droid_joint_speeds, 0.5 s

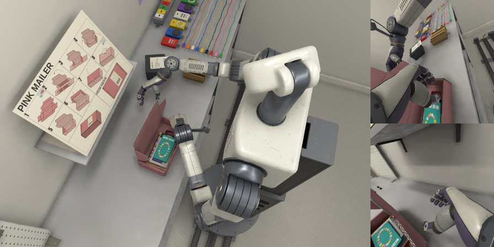R joints 14 28 -16 78 86 -56 -9, 538 -168 898, -19 74 -64, 97 25 0, 57, tips 15 11 124, 21 83 125, 4 82 125, -13 83 122, -27 86 109. L joints 5 6 -52 106 13 -65 -11, 348 -109 872, 5 -2 -100, -45 89 -4, 36, tips 15 -22 125, 21 -72 125, 4 -73 125, -12 -73 122, -27 -75 109. Torso joints 842. Base. Camera 164 412 2122, 13 -40 -91, -94 -33 1

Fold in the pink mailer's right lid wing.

[0.00, 0.00, 0.00, 0.00, 0.00, 0.00, 0.00, 0.41, 0.000, 0.000, 0.000, 0.000, 0.000, 0.000, 0.000, 0.000, 0.000, 0.000, 0.000, 0.000, 0.000, 0.000, 0.000, -0.15, 0.04, 0.01, 0.13, -0.40, -0.03, 0.76, 0.63, 0.000, 0.000, 0.000, 0.000, 0.000, 0.000, 0.000, 0.000, 0.000, 0.000, 0.000, 0.000, 0.000, 0.000, 0.000, 0.000, 0.000, 0.000, 0.000]
